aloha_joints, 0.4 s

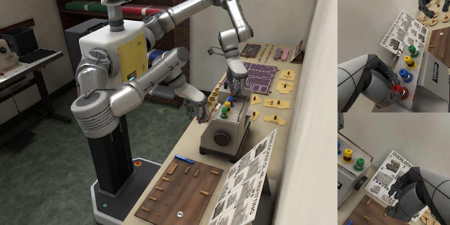R joints 73 70 -53 132 -114 89 -104, 495 -183 291, 0 0 -100, 100 1 0, 24, tips 15 31 134, 26 71 136, 6 71 135, -11 43 71. L joints 106 65 -106 110 -88 33 -155, 567 99 272, 0 0 -100, -72 69 0, 13, tips 16 -34 134, 26 -64 135, 7 -64 135, -11 -46 60. Torso joints 710. Base. Camera 804 -996 894, -38 74 -55, 90 44 -4
[1.855, 1.128, -1.847, 1.919, -1.539, 0.576, -2.698, 0.13, 0.016, -0.034, 0.134, 0.026, -0.064, 0.135, 0.007, -0.064, 0.135, -0.011, -0.046, 0.060, 1.274, 1.223, -0.922, 2.299, -1.995, 1.549, -1.816, 0.23, 0.015, 0.031, 0.134, 0.026, 0.071, 0.136, 0.006, 0.071, 0.135, -0.011, 0.043, 0.071, 0.710, 0.000, 0.000, 0.000]

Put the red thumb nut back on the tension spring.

[1.855, 1.126, -1.848, 1.919, -1.539, 0.578, -2.695, 0.10, 0.016, -0.034, 0.133, 0.026, -0.064, 0.135, 0.007, -0.063, 0.135, -0.012, -0.046, 0.060, 1.274, 1.223, -0.921, 2.299, -1.995, 1.549, -1.816, 0.23, 0.015, 0.030, 0.134, 0.026, 0.071, 0.135, 0.006, 0.071, 0.135, -0.011, 0.043, 0.071, 0.710, 0.000, 0.000, 0.000]
